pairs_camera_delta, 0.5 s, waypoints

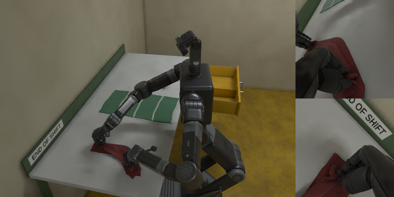R -300 287 1585, 0 83 56, -99 -6 8, 0, tips 16 35 124, 24 47 125, 4 46 125, -12 47 122, -27 50 109. L -74 369 1443, 4 81 59, 39 53 -76, 0, tips 14 -33 125, 19 -49 125, 4 -48 126, -13 -47 121, -28 -49 109. Base. Camera 1932, -5 -83 -56

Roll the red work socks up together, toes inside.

R: position x=+0 y=+0 z=+0 grip=+32 thumb thumb_x=+0 thumb_y=-11 thumb_z=+1 index index_x=-3 index_y=+23 index_z=+1 middle middle_x=+0 middle_y=+24 middle_z=+1 ring ring_x=+0 ring_y=+23 ring_z=-1 little little_x=+0 little_y=+20 little_z=+0 | L: position x=+0 y=+0 z=+0 grip=+1 thumb thumb_x=+3 thumb_y=-27 thumb_z=-11 index index_x=+0 index_y=+13 index_z=-6 middle middle_x=+1 middle_y=+8 middle_z=-4 ring ring_x=+0 ring_y=+0 ring_z=+0 little little_x=+0 little_y=-1 little_z=+0 | base forward=+0 left=+0 turn_left=+0.0
